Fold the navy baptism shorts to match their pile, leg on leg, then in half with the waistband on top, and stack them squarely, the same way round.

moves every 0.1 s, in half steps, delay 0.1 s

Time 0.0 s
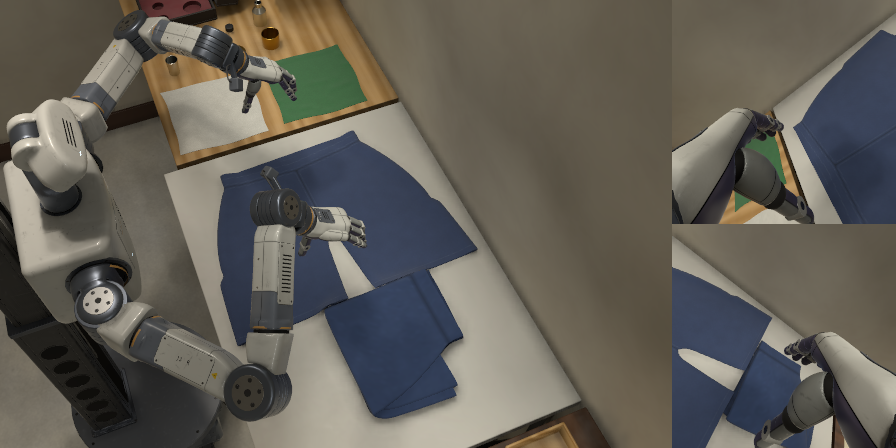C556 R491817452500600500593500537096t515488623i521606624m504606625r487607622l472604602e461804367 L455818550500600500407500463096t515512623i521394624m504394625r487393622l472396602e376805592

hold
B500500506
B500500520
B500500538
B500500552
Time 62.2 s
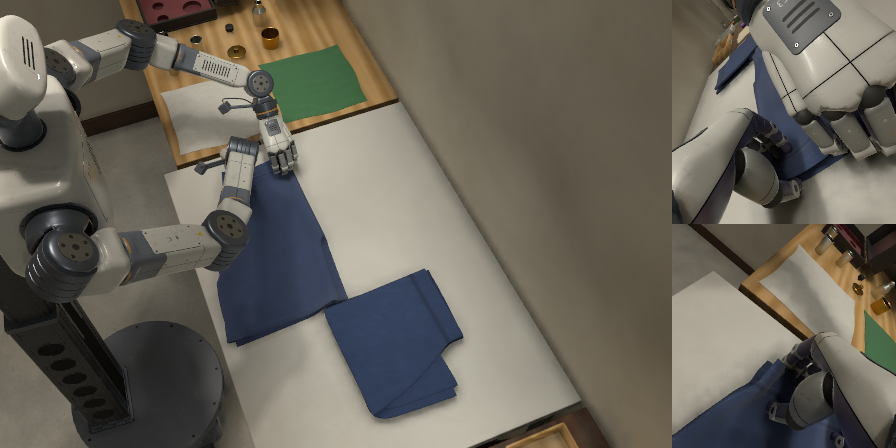C556 R427885544503600493462507592031t515522625i521570626m504567626r488566622l472568609e436811449 L453885555505599490462511592032t515480625i521434626m504431625r488433622l472433609e374803583

R505506494t500506500i500493500m500494500r500494499l500495500 L502506496497500500500t500494500i500507499m500505500r500506500l500505500
R505506494497500500500i500495500m500495500r500494499l500495500 L500506497497500500500t500494500i500506500m500505500r500506500l500505500
R505506494t500505500i500494500m500494500r500494500l500495500 L500506497497500500500t500493500i500506500m500506500r500506499l500505500
R504506492496500498500t500507499i500493499m500494499r500495500l500495500 L502506496497500500500t500493500i500507500m500506500r500506499l501505500
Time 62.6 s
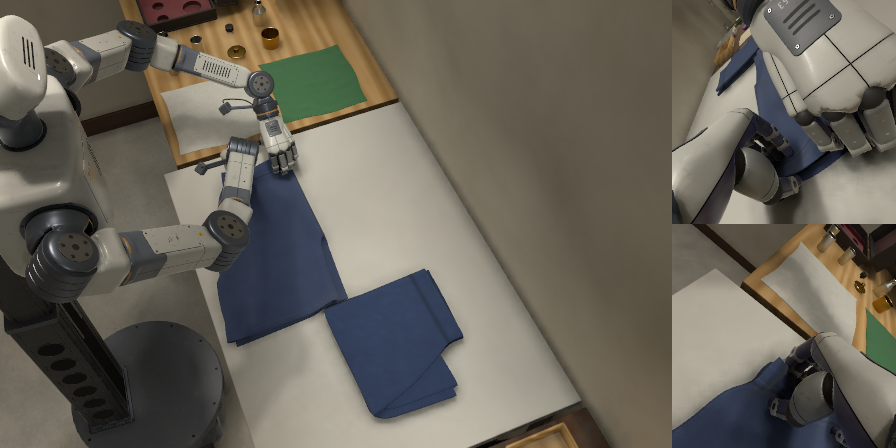C556 R427885543503600492462509592021t515526625i521563626m504561626r487560622l472562609e437811448 L454885554505599488462513592022t515476625i521441626m504437626r488440622l472440609e374803583

R504506492496500498500i500493499m500493499r500495500l500495500 L502506496496500498500t500492499i500508499m500506499r500506500l501505500
R502506493496500498500t501506500i500494500m500494500r500494500l500495500 L502506496496500498500t499492499i500509498m500507499r500505500l500505500
R504506495t501505500i500495500m500494500r500494500l500495500 Lt499493499i500508498m500506499r500505500l500505500
R502508493494500499500t501506500i500494500m501493499r500493499l500495500 L502506499497500500500t499494500i500507498m500506500r500506500l500505500
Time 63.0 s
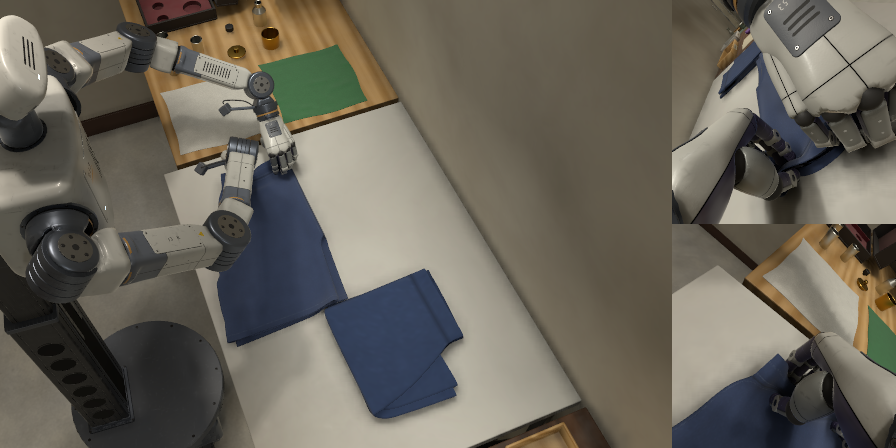C556 R428885542505599490462511592011t514530625i521556626m503556626r487554623l472556609e437810448 L454885553506599486462515591008t516469625i521447626m504443626r488446622l472446609e374804582

R504508492t501503500i500493499m501492499r500493499l501495500 L503506498496500498500t499499500m500506500r500506500l500504500
R504508492494500499500t501503499i500492498l501496500 L503506498496500498500i500501500m500506500
Rt502513497m500495498r501496499 L502506499497500500500m500507499
Rt503528491i499488495m500493495 Lt500482495i499507497m501504497
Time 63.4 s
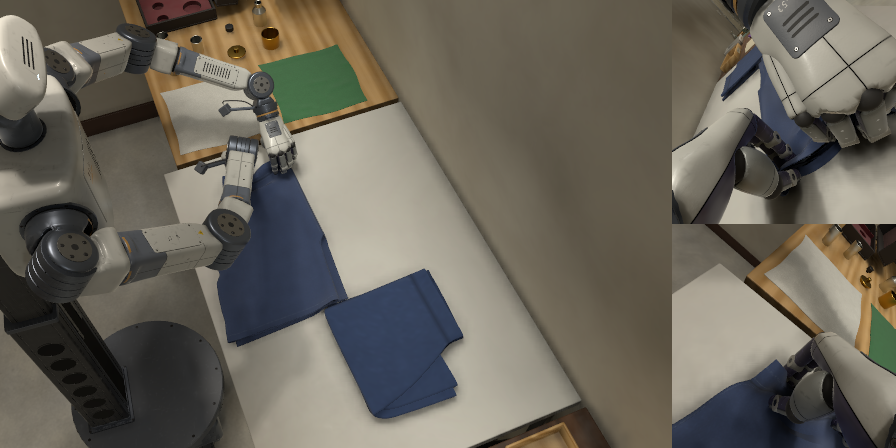C556 R428885542505599487462514591008t514528626i521551626m504551627r486549623l473550609e437810449 L454884552507598484462518591006t516470625i521449626m504448627r487452622l472451609e374805582

R502506496t505539484i498482492m501490494 Lt502469489i498514494m501507495
Rt506541481i497480490m501489493 Lt504460482i498519491m501510494
Rr502494497 Lm501511494
Rm501489494 Li499521490
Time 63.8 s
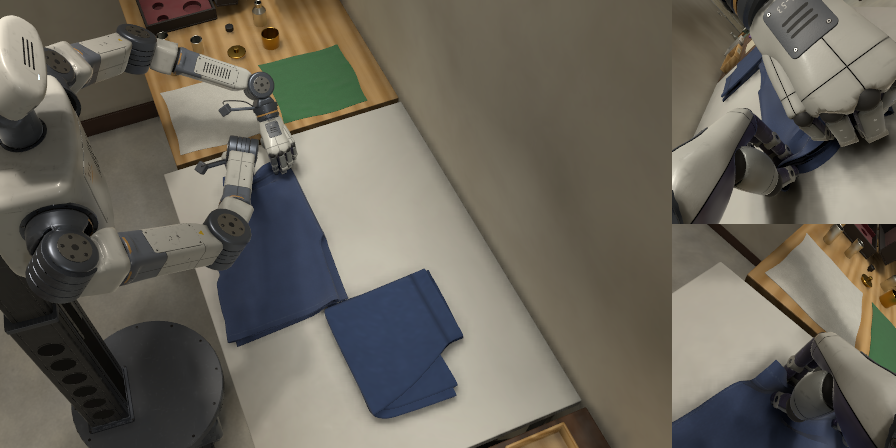C556 R429885541506599487462514591002t514533625i522550625m503550625r487549623l473549609e437809449 L454884552507598483462518591001t516465625i520449626m503448626r487452622l472451609e374805582

Rt506539482 Lt504463482m502512494
hold
Rr500497498
hold
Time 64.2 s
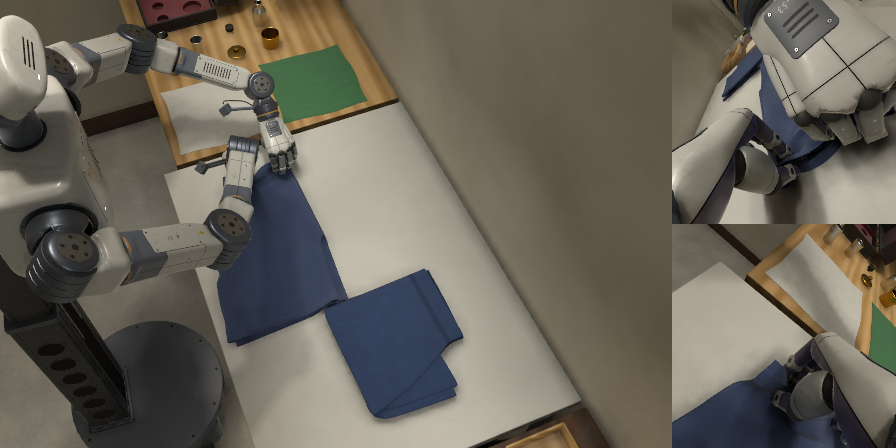C556 R429885541506599487462514591002t514533625i522550626m503550625r488547621l473549609e437809449 L455884552507598483462518591001t517465625i522449626m507448626r487453622l472451609e374805582

hold
R499498496501500502500 L500498497504500502500
R501486492 L502488493505500504500
R506476488501500502500 L506478488508498504500
R506468485504500502500 L509470486508498504500
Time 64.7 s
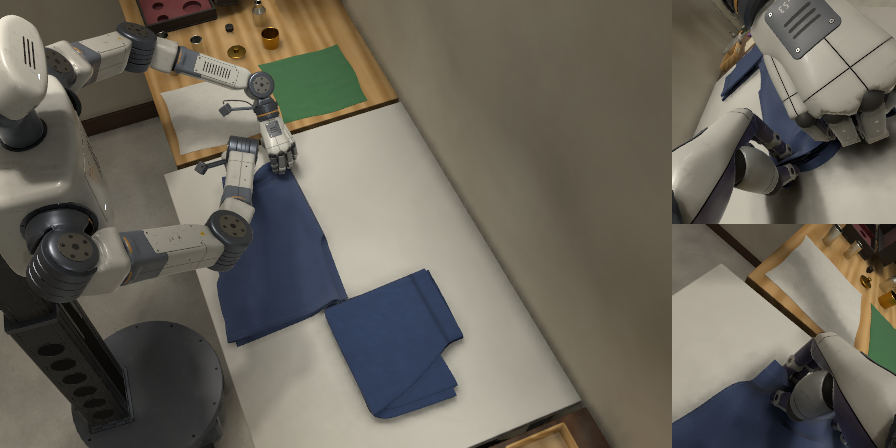C556 R429884541505599487462514591002t514533625i522550626m503550626r488547621l473549609e439809447 L455883552506599485462516591001t517465625i522449626m508448626r487453622l472451609e373804583

R505462484 L508464484508500504500
R505462481504500502500 L508462481507500502500
R509462478505500504500 L510462477507500502500
R510464477505500504500 L510466477
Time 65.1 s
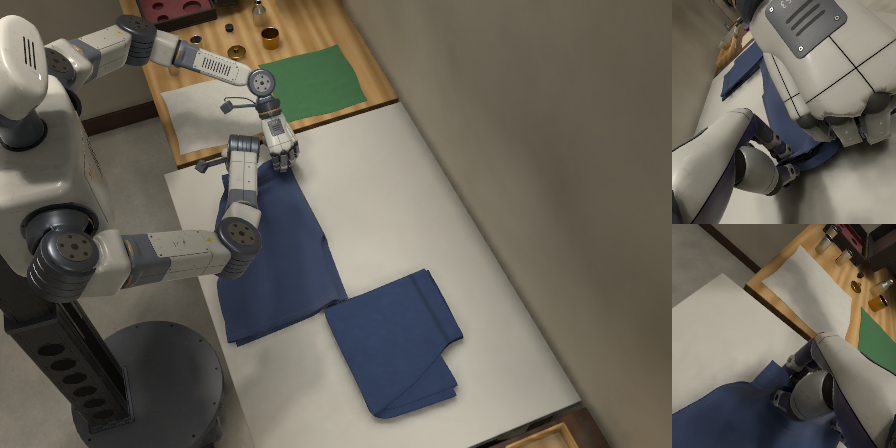C556 R430877537504599490461511592002t514533625i522550626m503550626r488546621l473549609e444808442 L456877549504599490461510591001t517465625i522449626m508448626r487453622l472451609e374800585

R512466476505500504500 L510468477504500502500
R510468477504500502500 L509470478504500502500
R509474478504500502500 L510474480504500502500
R507480482 L508480484504500502500
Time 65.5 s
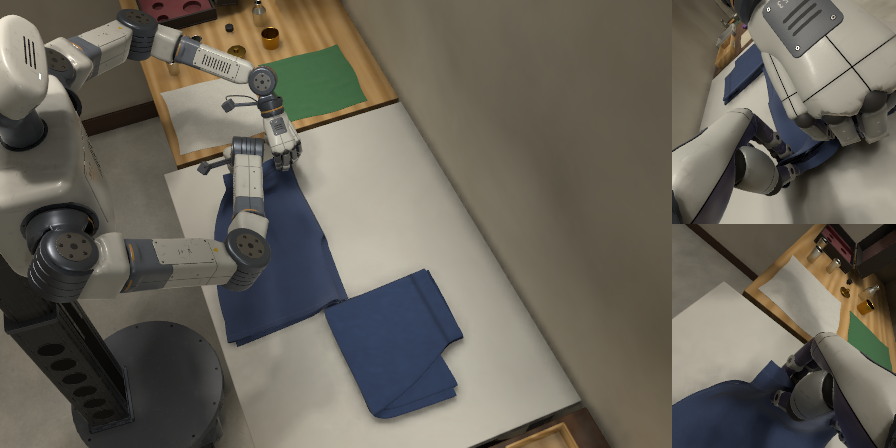C556 R432870533502600494461507592002t514534625i522551626m503550626r488546621l473549609e448806434 L458870544502600494461507592001t517465625i522449626m508448626r487453622l472451609e376797586

R504488489501500502500 L504488489
L502496496
hold
hold
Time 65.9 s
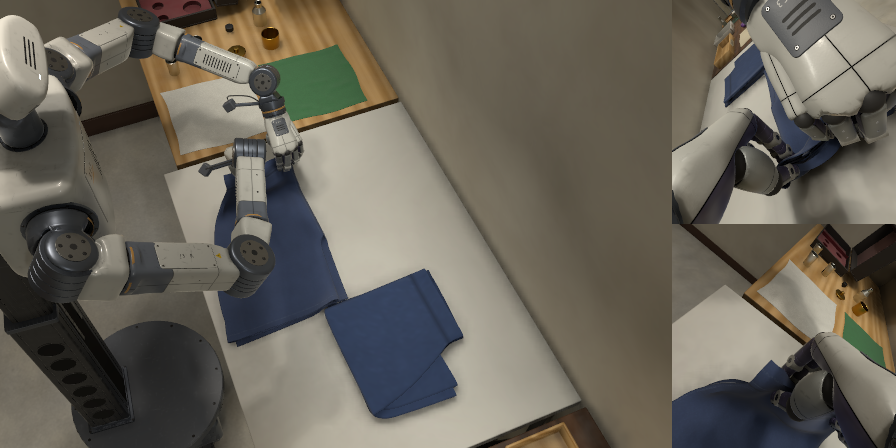C556 R433867530502600495461505592002t514534625i522551626m503550626r488546621l473549609e450806431 L459867542501600496461505592001t517465625i522449626m508448626r487453622l472451609e377796586

hold
R502492493 L502492493e507490502
R506482485503500500500 L507482487503502500500
R510476480e517486477 L509474483
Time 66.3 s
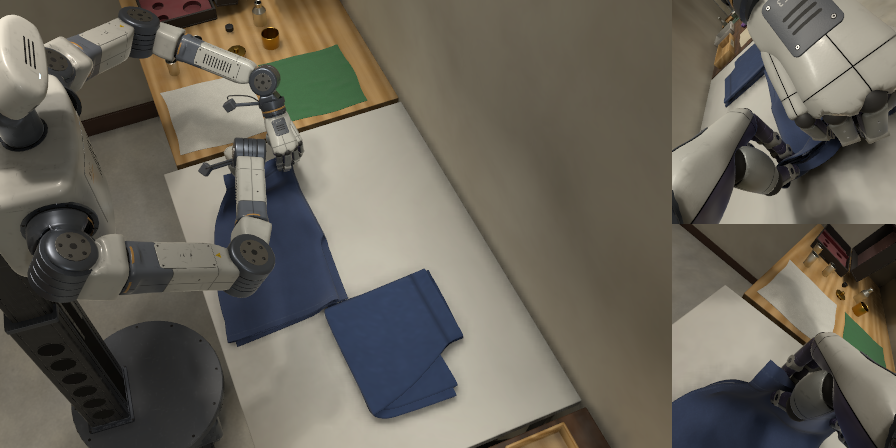C556 R433867530501600495461505592002t514534625i522551626m503550626r488546621l473549609e450806431 L459867541501600495461505592001t517465625i522449626m508448626r487453622l472451609e377795586

R510474477 L509474478
R510472477501500502500 L510472477503500500500
R509470476 L511470474
R511468474503500500500m502488494 L512468473503500500500
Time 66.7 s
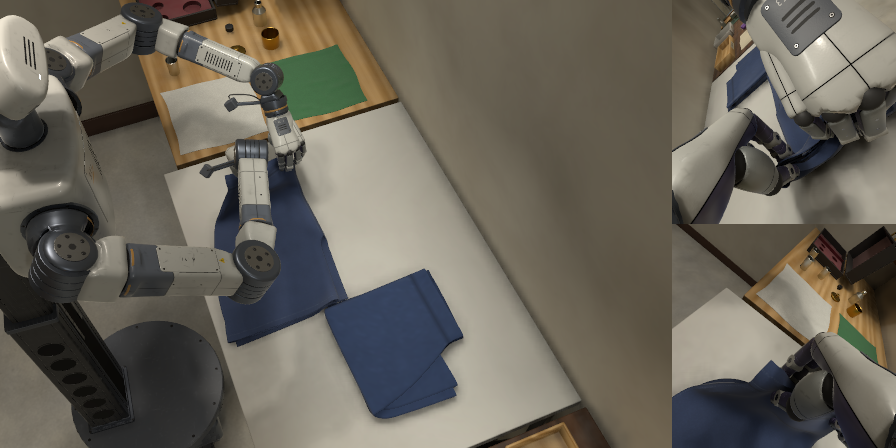C556 R435861526501600497461503592002t514534625i522551626m503550626r488546621l473549609e454803425 L461861537501600497461503592001t517465625i522449626m508448626r487453622l472451609e380793586

R511466472503500500500 L513468470
R514466469503500500500i496479490 L514466469503500500500
R515464466503500500500 L513464467504500502500
R515464466502500503500 L515464466
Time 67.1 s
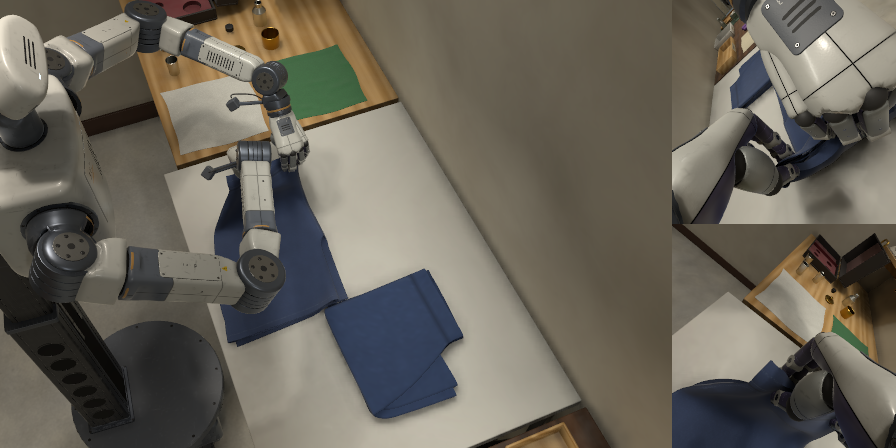C556 R438855521501600499461501592002t514534625i522551626m504550626r488546621l473549609e457801419 L464855532501600499461502592001t517465625i522449626m508448626r487453622l472451609e383791585

R515462463502500503500t505539482 L516462465
R516460462 L516460462503502500500
R516460462503500500500 L516460462504500502500
R517460459t506539481 L517460459504500502500
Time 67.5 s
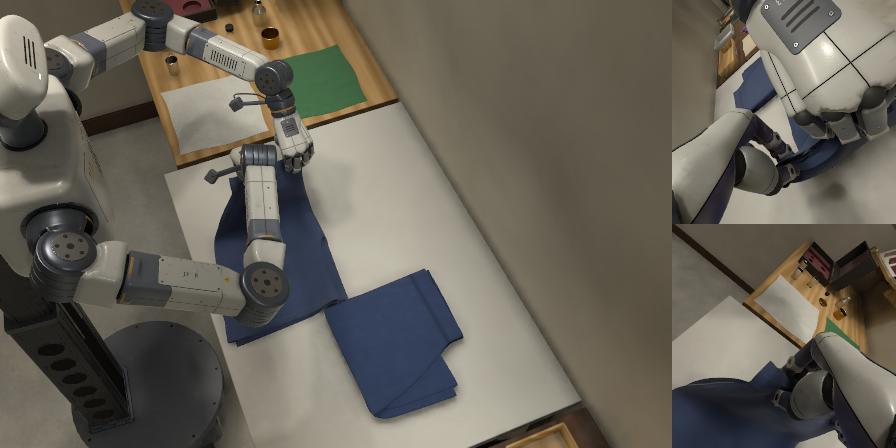C556 R441847513500600501461499592002t514534625i522551626m504551626r488546621l473549609e459798410 L467847525500600501461499592001t517465625i522449626m508448626r487453622l472451609e388789584

R517460457502500503500 L518462458e536480485
R519464455502500503500 L520464454503500500500
R521470451504500502500 L521468451504500502500
R523474447e502482443 L521472449504500502500
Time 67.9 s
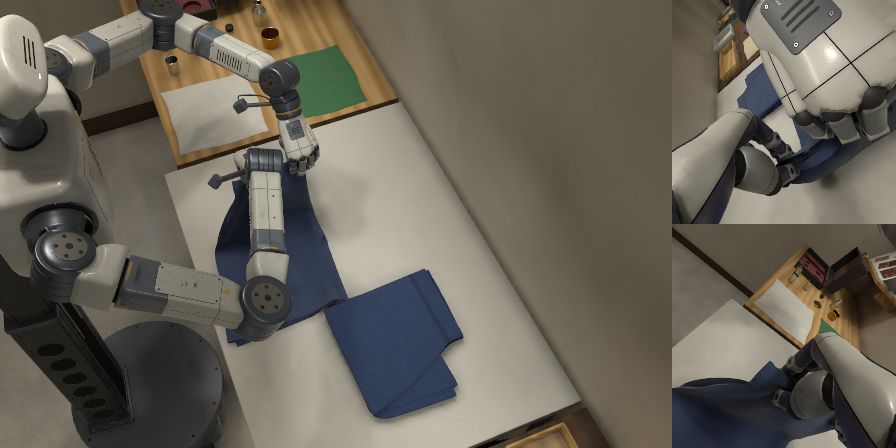C556 R444839505498600503461496592002t514534625i522551626m504551626r488546621l473549609e461794401 L471839516499600503461497592001t517465625i522449626m508448626r487453622l472451609e395785581

R523476445504500502500e498484441 L523476445504500502500
R523482445e495486441 L525484443
R525492443502500503500e489492440 L525492443504500502500
R525506443504500502500 L525506443506500501500
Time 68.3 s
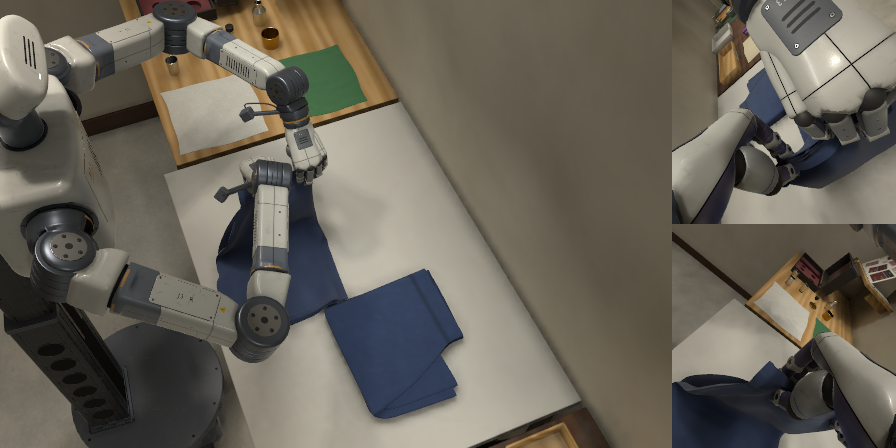C556 R449834494498600506461493592002t514534625i522551626m504551626r488546621l473549609e460791389 L475834505497600506461494592001t517465625i522449626m508448626r487453622l472451609e404783575

R526518445504500502500 L525516443
R523528447504500502500 L522526446503500500500
R521532451 L521532451504500502500
R519538453503500500500 L520536454
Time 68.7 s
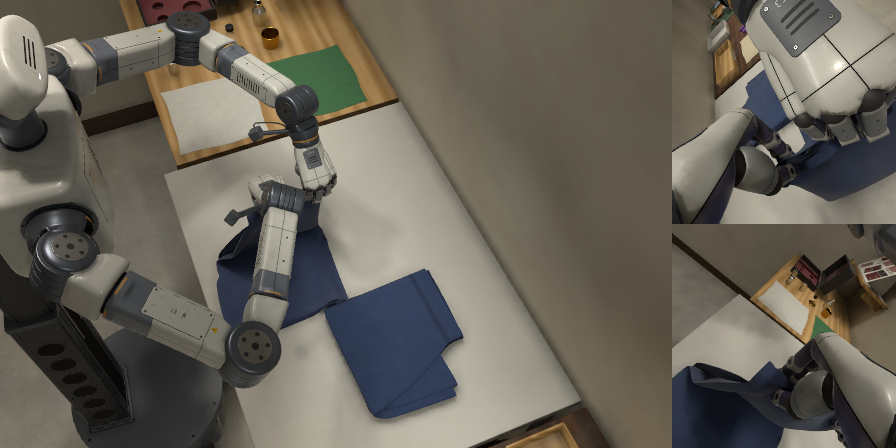C556 R454837483496600509461490592002t514534625i522551626m504551626r488546621l473549609e457792377 L480837494497600508462491592001t517465625i522449626m508448626r487453622l472451609e413784566

R519540455 L519540455503500500500
R518542458501500502500 L517542459503500500500
R517542459502500503500 L515544461504500499500
R517542459504502502500 L516544462e523508457
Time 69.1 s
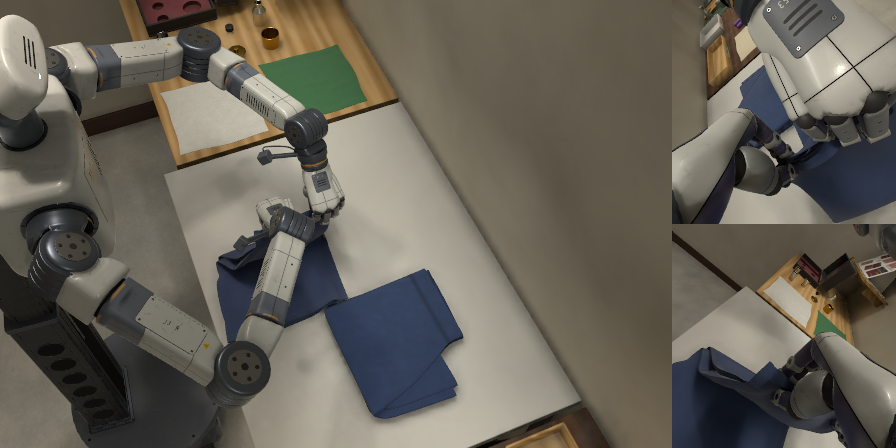C556 R458845474495599511461489591002t514534625i522551626m504551626r488546621l473549609e452795370 L484845485495599511462488592001t517465625i522449626m508448626r487453622l472451609e418788556

R516542462 L516540462503500500500e520510454
R515540463503500500500 L516538462503500500500e519514453
R515538463503500500500 L515538463503500500500
R516536465503500500500 L515538466503500500500
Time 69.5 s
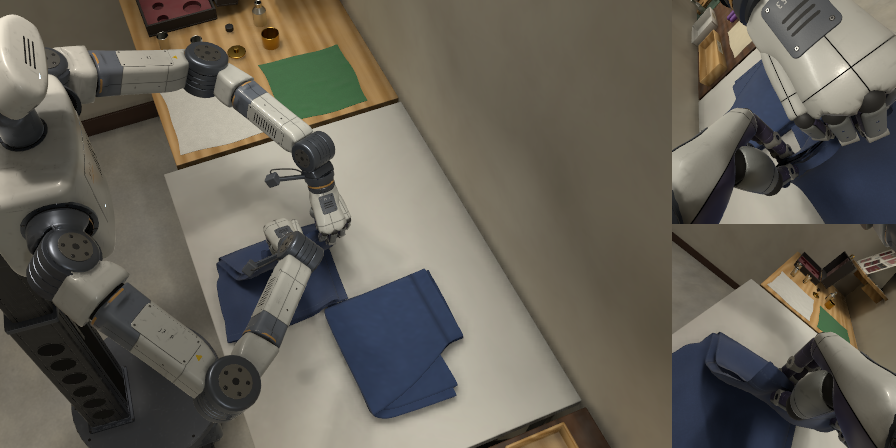C556 R461854467494599513462486591002t514534625i522551626m504551626r488546621l473549609e448797364 L487853478495599513462486591001t517465625i522449626m508448626r487453622l472451609e422791547

R515536466503500500500 L513536467504500502500
R513536467503500500500e487504487 L513534467
R513532470503500500500 L514532469503500500500
R513530470503500500500 L513532470503500500500
